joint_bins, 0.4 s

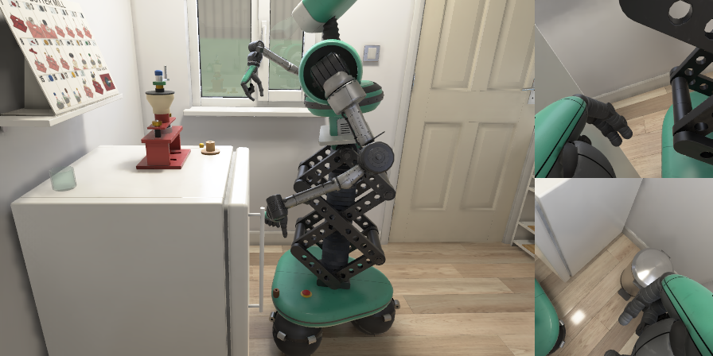R joints 45 69 -17 120 94 -102 20, 373 -270 1004, -48 0 -88, 80 43 -43, 17, tips 15 24 124, 15 70 125, 7 43 74, -10 41 66, -21 39 60. L joints -30 16 16 101 76 -79 -90, 179 229 601, -17 -30 -94, -42 89 -21, 44, tips 15 -17 124, 23 -76 125, 6 -76 125, -10 -40 66, -21 -39 59. Torso joints 229. Base. Camera 56 1368 1219, 15 -93 -35, -99 -16 2

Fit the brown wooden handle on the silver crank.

128 128 128 128 128 128 128 45 128 128 128 128 128 128 128 128 128 128 128 128 128 128 128 151 120 93 81 98 183 98 115 128 128 128 128 128 128 128 128 128 128 128 128 128 128 128 128 128 128 128
